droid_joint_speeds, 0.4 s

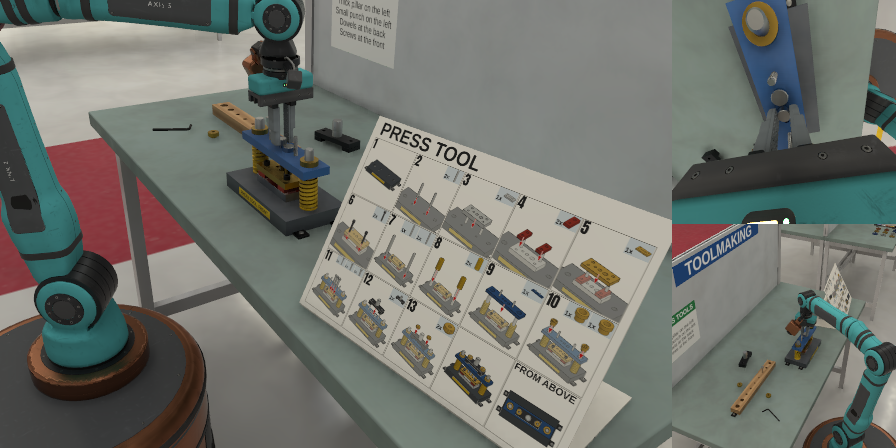R joints 58 -14 109 0 85 -125, 302 -381 1006, 1 0 -100, -92 40 -1, 17. Base. Camera -567 -1053 1418, 74 47 -48, 54 -84 3

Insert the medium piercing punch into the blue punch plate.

[-0.02, 0.01, -0.01, 0.00, 0.00, 0.02, 0.92, 0.000, -0.001, -0.002]
